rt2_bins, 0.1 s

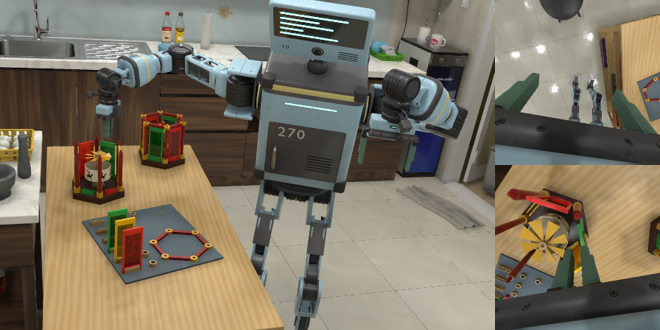R 74 -720 209, 0 0 -100, -100 6 0, 12. L 548 212 460, 0 0 -100, 0 -100 0, 110. Base. Camera 1977 6 1025, -91 -9 -41, -15 98 11

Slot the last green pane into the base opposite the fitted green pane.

0 143 135 132 128 128 135 227 128 128 128 128 128 128 0 128 128 128
